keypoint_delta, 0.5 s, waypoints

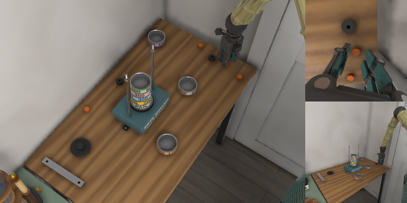R 331 1409 1071, 1 100 1, 86 -1 51, 38. Camera 1458, 0 86 52, 100 0 0

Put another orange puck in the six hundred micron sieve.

R500527501503500502495500497
